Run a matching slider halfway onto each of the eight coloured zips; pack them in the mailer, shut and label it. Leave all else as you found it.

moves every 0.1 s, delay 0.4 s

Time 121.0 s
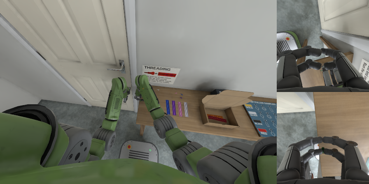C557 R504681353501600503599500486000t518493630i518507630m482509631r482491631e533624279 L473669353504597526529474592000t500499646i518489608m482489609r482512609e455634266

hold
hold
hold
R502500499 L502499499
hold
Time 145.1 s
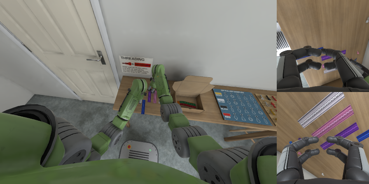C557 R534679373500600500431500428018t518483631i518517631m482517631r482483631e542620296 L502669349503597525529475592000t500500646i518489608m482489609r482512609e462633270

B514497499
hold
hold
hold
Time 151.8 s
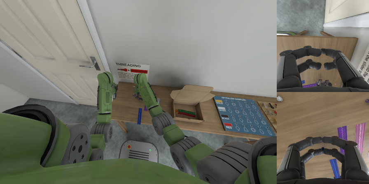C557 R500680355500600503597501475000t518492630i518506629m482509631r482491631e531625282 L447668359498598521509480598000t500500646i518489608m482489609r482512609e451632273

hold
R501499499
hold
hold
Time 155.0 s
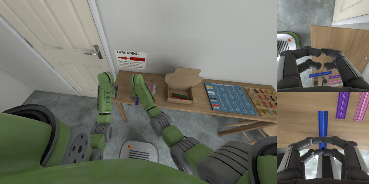C557 R496680354500600503600500492000t518492630i518506629m482509631r482491631e529624282 L448668359498598521509479597000t500500646i518489608m482489609r482512609e451632273

L507501490505501500500
L516504483511502499500
L525507474517503499500
L533510467523505499500
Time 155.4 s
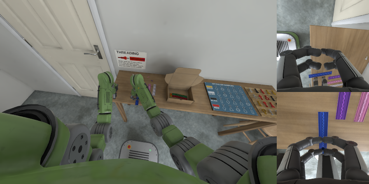C557 R497680353500600503600500492000t518492630i518506629m482509631r482491631e529624282 L448668359498598521509480598000t500500646i518489608m482489609r482512609e451632273

L537511463526505498500
L539511462527505498500
L538511464527504498500
R500500499 L536512465526504498500
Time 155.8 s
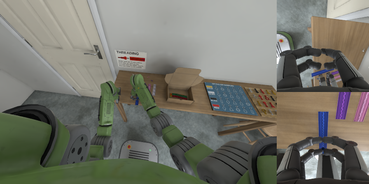C557 R496680353500600503600500492000t518492630i518506629m482509631r482491631e529624282 L458671349501590543513457589000t500500646i518489608m482489609r482512609e451638249

R500500494 L534512467524504499500
R499501486 L533511469523505500500
R499503481500501500500 L532510471522505500500
R499508478 L531509473522503499500
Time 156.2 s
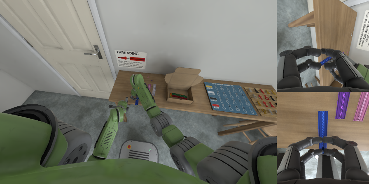C557 R496680354500600503600500492000t518492630i518506629m482509631r482491631e529624283 L476676333506564577517423562000t500500646i518489608m482489609r482512609e434635221

R499512479 L527507477519502499500
R500512484 L520504483514502499500
R500509490500500500500 L512502490508501499500
R500507494 L506500495
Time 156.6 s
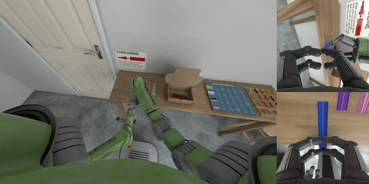C557 R496682346500600503600500491000t518492630i518506629m482509631r482491631e531628276 L488680323510539592520409537000t500500646i518489608m482489609r482512609e414634237

R500505498
hold
R500500500
L500500499
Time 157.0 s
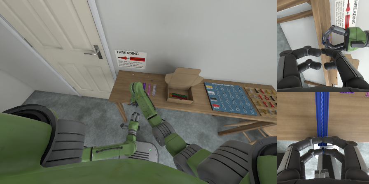C557 R495687342500600503600500491000t518492630i518506629m482509631r482491631e532630272 L493680318512526596519405523000t500500646i518489608m482489609r482512609e415637247

hold
hold
hold
hold
hold
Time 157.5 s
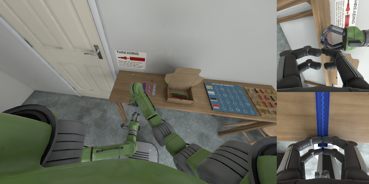C557 R495687342500600503600500491000t518492630i518506629m482509631r482491631e532630272 L493681318512526596519405524000t500500646i518489608m482489609r482512609e415637247

R501499500500501500500
R500499501500503500500
R500499502
R501499503
R501500503
R501500503
hold
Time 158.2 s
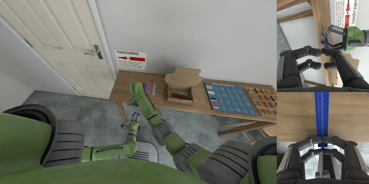C557 R495687343500600503599500489000t518492630i518506629m482509631r482491631e531630273 L493681318512526596519405524000t500500646i518489608m482489609r482512609e415637247

hold
R500499496
R500499494
hold
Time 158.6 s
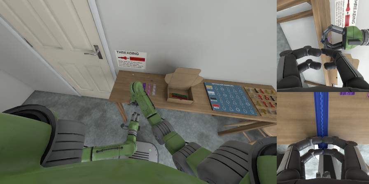C557 R496688344500600503599500489000t518492630i518506629m482509631r482491631e531630274 L493681318512526596519405524000t500500646i518489608m482489609r482512609e415637247

hold
hold
R501498502 L500502509500501500500
R501496505 L501504519500502500500
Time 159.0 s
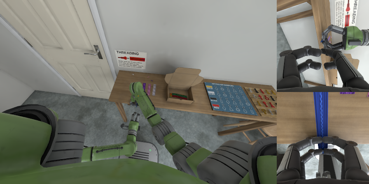C557 R495687343500600503599500489000t518492630i518506629m482509631r482491631e531630273 L493681318512526596519405524000t500500646i518489608m482489609r482512609e415637247

R502497509 L502506526500502501500
R502499511 L502506529501503500500
R502500510 L502504526
R502500506 L502502520500501500500
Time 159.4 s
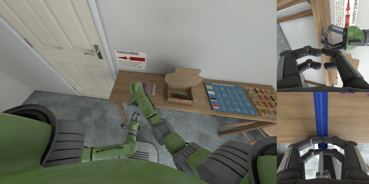C557 R495687344500600503599500489000t518492630i518506629m482509631r482491631e531630274 L493681321513526596519405523000t500500646i518489608m482489609r482512609e416637242

R501500503501500500500 L502502517
L502501514
Rt500499500i500501500m500499498r500501498 L502500508
Rt500495501i500506501m500503499r500497499
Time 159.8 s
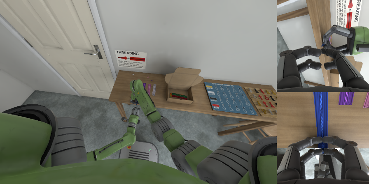C557 R496687348500600503599500489000t518492630i518506629m482509631r482491631e530628278 L494683333515525595520405522000t500500646i518489608m482489609r482512609e424639235

Rt500493501i500509501m500506500r500494500
Rm500506501r500494501
L500499499
Rm500502500r500498500
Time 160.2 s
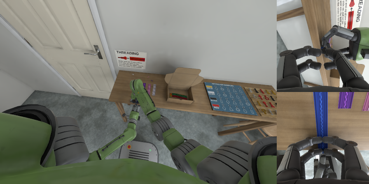C557 R496687349500600504599500489001t518491630i518508630m482509630r482491630e530628278 L495684338516526595520405522000t500500646i518489608m482489609r482512609e428640234

hold
hold
hold
R500497499 L501499500
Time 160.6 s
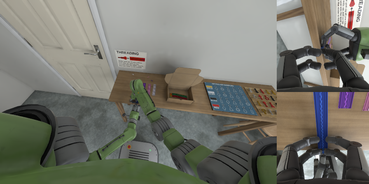C557 R496687349500600504599500489014t518485631i518515631m482515631r482485631e530628278 L495684338516526595520405522000t500500646i518489608m482489609r482512609e428640234

R500495500500499500500 L501499501
R501496503 L501499501
R502498507 L501499501
R501502505 L501499501
R500505502 L501500502
R501507499
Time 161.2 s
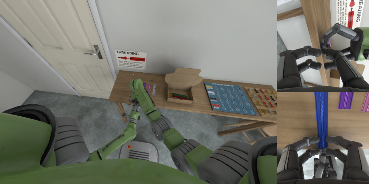C557 R496686350501600504599500490014t518485631i518515631m482515631r482485631e530627278 L495684339516526595520405522000t500500646i518489608m482489609r482512609e428641234

R501506498 L501499501
R501505498 L501500502
L501501505
R501504498 L501501507
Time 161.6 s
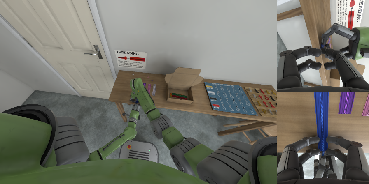C557 R496688351500600504599500489014t518485631i518515631m482515630r482485630e530627280 L495684340516526595520405522000t500500646i518489608m482489609r482512609e429641234

Rm500501502r500499502 L501501509
Rt500499500 L501500510t501500500
L502500510
Rm500502502r500498502 L502500511
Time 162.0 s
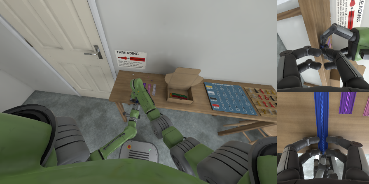C557 R496688352500600504599500489014t518485630i518515630m482514629r482486629e530627280 L495684343516525595520405522000t500500646i518489608m482489609r482512609e431641235

Rm500502503r500497503 L502500510
Rm500503503 L501500506t500500501
hold
R501503497 L500497500
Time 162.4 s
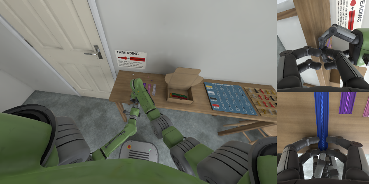C557 R496688352500600504599500490015t518484630i518515630m482514629r482486629e530627281 L496684346516525595520405522000t500500646i518489608m482489609r482512609e434642236

R501501498m500504503r500496503 L500494500
R501497498m500504503r500496503 L500492500
R501492498m500504503 L501492498
R501491500r500498502 L501495494
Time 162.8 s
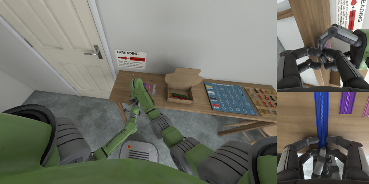C557 R496688352500600504599500489015t518484630i518515630m482514630r482486630e530627280 L496684348516526595520405522000t500500647i518489608m482489609r482512609e435642236

R501494503m500499499r500501499 L501499491
R501498507m500498498r500502498 L503503493
R501500510t500501500 L504505497
R501502508m500498499 L503507500
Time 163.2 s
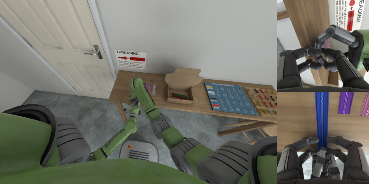C557 R496685352500600504599500489015t518484630i518515630m482518633r482482633e530627280 L496681346516526595520405522000t500500647i518489608m482489609r482512609e434642235

R501504503 L501507500
R501504500 L501506499
R501502499 L501504498
hold
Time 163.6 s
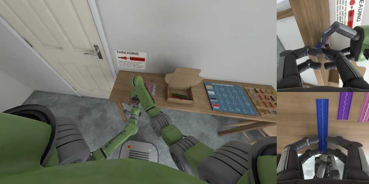C557 R497686355501600503599500490014t518485630i518515630m482516631r482484631e529625283 L497683345516526595520405522000t500500647i518489608m482489609r482512609e434642236

hold
R500500500t500502500i500497500m500497499r500503499 Lt500497498
Rt500504500i500495500m500495499r500505499
Rt500504500m500495500r500505500 Lt500496498
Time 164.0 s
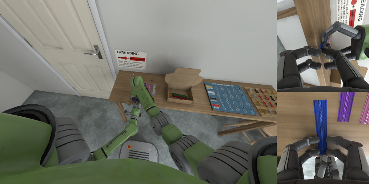C557 R497687355500600504599500489014t518485630i518515630m482515631r482484631e529625283 L497685345516525595520405522000t500502648i518489608m482489609r482512609e434642237

Rt500504500i500495500m500495500r500505500 Lt500495498
Rt500503500i500495500m500495500r500505500
Rt500503500i500495500m500495500r500505500 Lt500495498
Rt500504500i500495500m500499500r500500501 L500501499t500494498
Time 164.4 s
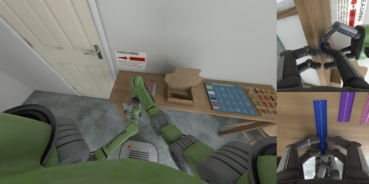C557 R497687355500600504599500489007t518488630i518511630m482511630r482488630e529625283 L497685345516525595520405522000t500502647i518489608m482489609r482512609e434642236

Rt500504500i500495500r500500499
Rt500504500i500495500m500500499r500500499
Rt500505499i500494499 Lt500494497
Rt500505499
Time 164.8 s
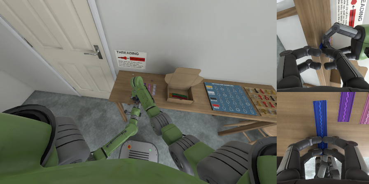C557 R497687356500600504599500490000t518492631i518506631m482509631r482491631e529625283 L497685345516525595520405522000t500502647i518489608m482489609r482512609e434642237

Rt500506499
Rt500503497i500494496m500498499r500502499 Lt500493497
R501500500t500505495i500490494m500494497r500506497
R501500507
R502499515m500494497
R502499519 Lt500493496
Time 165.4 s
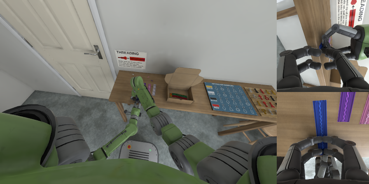C557 R497687356500600504599500489000t518494633i518506633m482509631r482490630e529625283 L497685345516525595520405522000t500501647i518489608m482489609r482512609e434642237

R502500519
R502499517 Lt500492496
R502499514
R501499508
